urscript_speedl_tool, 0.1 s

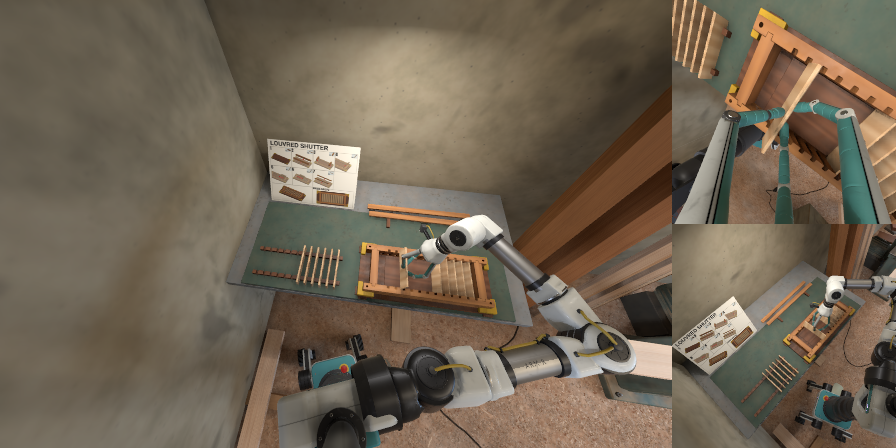R 258 869 320, -34 94 1, 93 34 -13, 18, tips 0 -4 199, 17 11 200, -18 11 199. Base. Camera 997, 0 86 51, 100 1 0

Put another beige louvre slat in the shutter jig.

speedl(in_tool([-0.002, 0.261, -0.114, 0.26, -0.02, -0.07]), a=5)
rq_move(235)
set_thumb([0.000, 0.000, 0.000])
set_index([0.000, 0.000, 0.000])
set_middle([0.000, 0.000, 0.000])
set_base([0.000, 0.000, 0.00])
